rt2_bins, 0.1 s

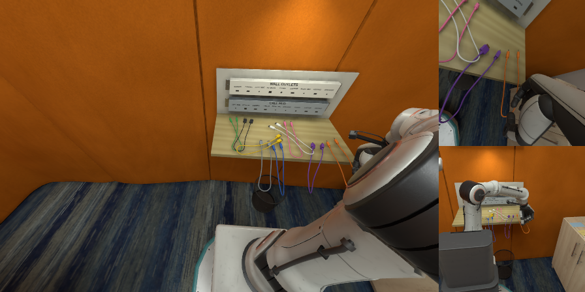R 354 -368 893, -37 1 -93, 80 -50 -32, 4, tips 25 48 154, 26 85 155, 9 62 104, -14 57 92, -30 56 84. Base. Camera 19 160 1419, 67 4 -74, 7 -100 0

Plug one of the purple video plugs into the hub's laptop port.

0 133 130 132 123 122 115 248 128 127 129 128 129 129 128 128 130 128 128 130 128 128 128 128 128 128
